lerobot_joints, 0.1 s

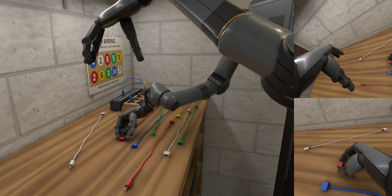R joints 10 21 -37 96 0 -49 97, 597 -65 873, 24 63 -74, 85 -51 -16, 7, tips 17 30 123, 25 64 125, 6 44 75, -13 40 67. L joints 48 46 -28 119 43 -102 53, 587 152 1189, 0 0 -100, -100 0 0, 96, tips 17 13 122, 29 -106 123, 6 -107 125, -18 -107 121. Torso joints 743. Base. Camera 530 670 1226, -3 -96 -27, -100 4 -2
{"right_j1.pos": 10.4, "right_j2.pos": 21.4, "right_j3.pos": -37.1, "right_j4.pos": 96.2, "right_j5.pos": 0.0, "right_j6.pos": -49.2, "right_j7.pos": 96.6, "right_grip.pos": 8, "right_thumb_x.pos": 17.0, "right_thumb_y.pos": 29.8, "right_thumb_z.pos": 123.4, "right_index_x.pos": 25.0, "right_index_y.pos": 63.9, "right_index_z.pos": 124.9, "right_middle_x.pos": 5.6, "right_middle_y.pos": 43.7, "right_middle_z.pos": 74.9, "right_ring_x.pos": -13.1, "right_ring_y.pos": 40.2, "right_ring_z.pos": 66.7, "left_j1.pos": 47.8, "left_j2.pos": 45.6, "left_j3.pos": -27.6, "left_j4.pos": 118.9, "left_j5.pos": 42.7, "left_j6.pos": -102.1, "left_j7.pos": 52.6, "left_grip.pos": 100, "left_thumb_x.pos": 16.9, "left_thumb_y.pos": 12.6, "left_thumb_z.pos": 122.0, "left_index_x.pos": 29.1, "left_index_y.pos": -106.0, "left_index_z.pos": 123.5, "left_middle_x.pos": 5.6, "left_middle_y.pos": -106.9, "left_middle_z.pos": 124.6, "left_ring_x.pos": -18.0, "left_ring_y.pos": -107.0, "left_ring_z.pos": 121.0, "t1.pos": 742.7, "forward.pos": 0.0, "left.pos": 0.0, "turn_left.pos": 0.0}

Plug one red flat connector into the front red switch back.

{"right_j1.pos": 10.4, "right_j2.pos": 21.3, "right_j3.pos": -37.2, "right_j4.pos": 96.0, "right_j5.pos": 0.2, "right_j6.pos": -49.3, "right_j7.pos": 96.5, "right_grip.pos": 2, "right_thumb_x.pos": 17.0, "right_thumb_y.pos": 33.8, "right_thumb_z.pos": 123.4, "right_index_x.pos": 25.0, "right_index_y.pos": 58.9, "right_index_z.pos": 124.9, "right_middle_x.pos": 5.6, "right_middle_y.pos": 43.5, "right_middle_z.pos": 75.1, "right_ring_x.pos": -13.1, "right_ring_y.pos": 39.9, "right_ring_z.pos": 66.9, "left_j1.pos": 47.9, "left_j2.pos": 45.6, "left_j3.pos": -27.6, "left_j4.pos": 118.8, "left_j5.pos": 42.7, "left_j6.pos": -102.0, "left_j7.pos": 52.5, "left_grip.pos": 100, "left_thumb_x.pos": 16.9, "left_thumb_y.pos": 12.6, "left_thumb_z.pos": 122.0, "left_index_x.pos": 29.1, "left_index_y.pos": -106.0, "left_index_z.pos": 123.5, "left_middle_x.pos": 5.6, "left_middle_y.pos": -106.9, "left_middle_z.pos": 124.6, "left_ring_x.pos": -18.0, "left_ring_y.pos": -107.0, "left_ring_z.pos": 121.0, "t1.pos": 742.7, "forward.pos": 0.0, "left.pos": 0.0, "turn_left.pos": 0.0}
